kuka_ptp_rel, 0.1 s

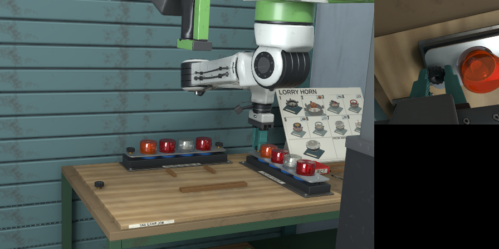R joints -14 80 94 79 -81 -84 25, 801 -259 80, 0 0 -100, -100 2 0, 26. Torso joints 482. Base. Camera -745 737 511, 89 -41 -20, -41 -91 5

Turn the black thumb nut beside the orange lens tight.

PTP_REL {A1 -0.02, A2 0.12, A3 0.15, A4 0.01, A5 -0.17, A6 0.18, A7 12.02}
GRIP(15.3)
